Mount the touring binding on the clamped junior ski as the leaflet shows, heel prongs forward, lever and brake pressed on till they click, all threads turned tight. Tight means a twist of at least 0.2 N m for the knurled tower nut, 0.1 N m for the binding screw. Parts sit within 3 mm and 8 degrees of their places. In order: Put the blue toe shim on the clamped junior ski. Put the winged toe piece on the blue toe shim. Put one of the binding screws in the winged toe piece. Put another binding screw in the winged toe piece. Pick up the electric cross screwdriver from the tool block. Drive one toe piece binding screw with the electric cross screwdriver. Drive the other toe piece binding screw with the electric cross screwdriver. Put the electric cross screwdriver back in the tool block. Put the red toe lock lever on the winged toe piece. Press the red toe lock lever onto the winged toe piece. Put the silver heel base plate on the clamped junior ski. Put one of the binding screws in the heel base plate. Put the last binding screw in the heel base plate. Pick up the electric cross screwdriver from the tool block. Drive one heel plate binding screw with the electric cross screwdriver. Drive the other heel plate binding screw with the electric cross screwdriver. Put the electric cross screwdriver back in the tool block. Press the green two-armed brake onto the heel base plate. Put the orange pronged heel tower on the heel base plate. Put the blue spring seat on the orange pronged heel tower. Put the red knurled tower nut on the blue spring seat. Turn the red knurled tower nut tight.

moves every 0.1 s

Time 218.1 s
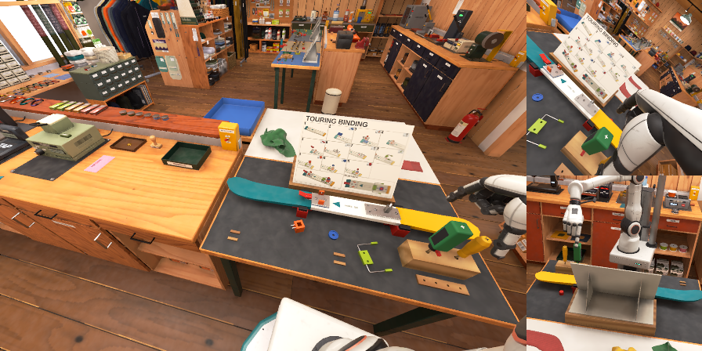C545 R637611318503600499505501600100t521484675i522648676m509562606r486557594l470556585e545533244

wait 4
R500500499500501500500t500504501i499497501
R500500500500505500500t500511501i499487502
R499499500500511500500t500516501i500482502
R499499500500515500500t500514501i500485501
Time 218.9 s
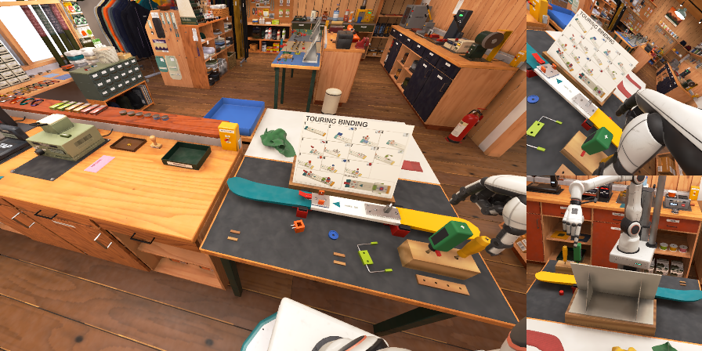C545 R637611318503600499513501599083t521495677i521636678m509562606r486557594l470556585e543533243

R499499499500517500500t500512500i500489500
R500498500500519500500t500513500i500489500
R498496502500519500500t500512500i500489500
R494497507500518499500t500511500i500489500
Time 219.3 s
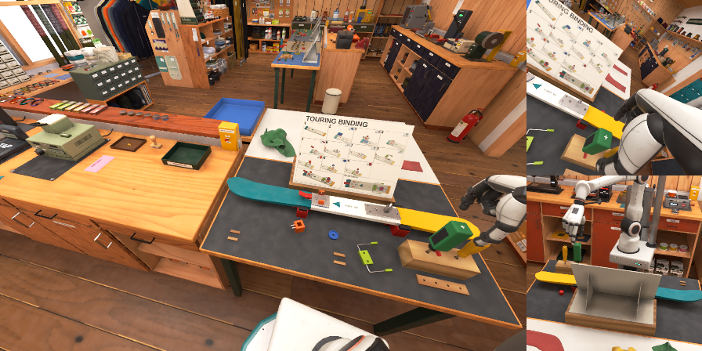C545 R637610318501600498540501592059t521511677i521621678m509562606r486557594l470556585e537533240

R489499511500518499500t500510499i500489493
R487502513500518499500t500509495i500488487
R486506512500519499500t500509488i502488479
R485509511500518500500t501509483i500496491
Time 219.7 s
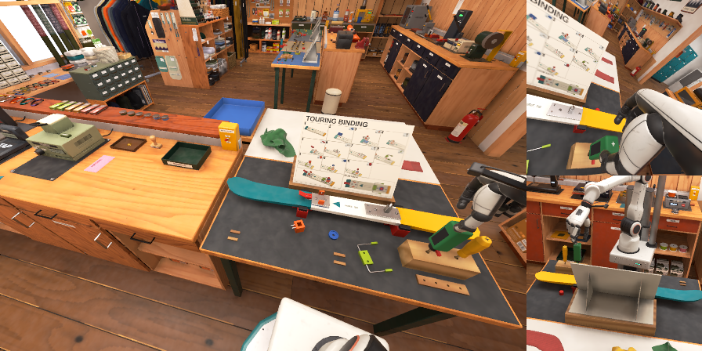C545 R632612323501600498564501577038t521524672i522604665m509562606r486557594l470556585e532534235

R485510510500518500500t500504489i501497492
R486511509500519500500t501504490
R486512508500519500500t501506493i500498500m500500499l500500499
R486512507500518500500t502511493i500494502m500500496r499501497l500500497
